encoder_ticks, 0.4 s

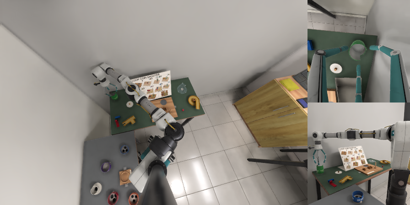R joints 91 10 -91 15 -89 88 -115, 772 -178 116, 0 0 -100, 50 -87 0, 82, tips 0 -46 200, 41 24 200, -42 24 200. Torso joints 346. Base. Head -48 64. Camera 56 -52 1049, 29 -32 -90, -74 -67 0
3081,2163,1007,2214,1038,3049,736,82,0,-46,200,41,24,200,-42,24,200,346,0,0,2048,1501,2777

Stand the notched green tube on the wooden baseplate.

3078,2172,1008,2231,1039,3045,747,89,0,-51,200,44,26,200,-45,25,200,346,0,0,2048,1503,2776
